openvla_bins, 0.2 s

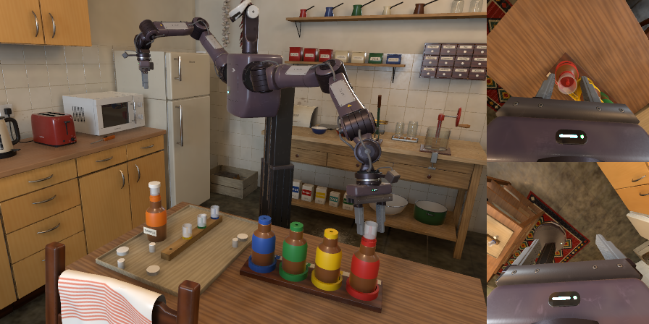R -499 -390 1738, -2 96 29, -33 -29 90, 110. L 341 179 917, 5 100 2, -96 5 -26, 51. Base. Camera 646, 3 -96 -29

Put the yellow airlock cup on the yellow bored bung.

128 128 128 128 128 128 255 129 122 126 128 128 128 117 128 128 128
